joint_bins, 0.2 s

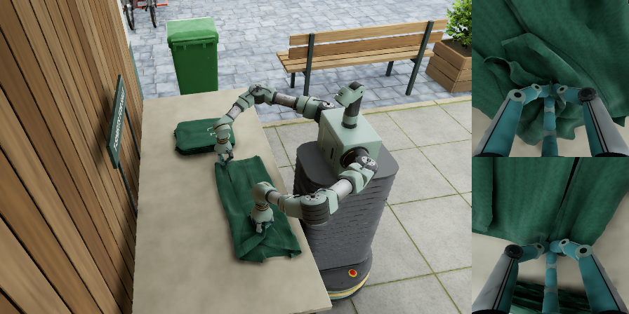R joints 100 38 -118 81 -103 84 -154, 570 -275 821, 0 0 -100, 98 -18 0, 0, tips 0 -9 144, 8 3 143, -3 4 142. L joints 107 40 -123 110 -106 77 -137, 467 214 827, 0 0 -100, -100 0 0, 0, tips 0 10 144, 5 -5 143, -5 -5 143. Torso joints 282. Base. Camera 700 1183 2117, -10 -75 -65, -99 17 -4

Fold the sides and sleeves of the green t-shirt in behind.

127 125 128 121 130 129 123 36 128 128 128 128 128 128 128 128 128 128 128 128 128 128 128 128 37 128 128 128 128 128 128 128 128 128 128 128 128 128
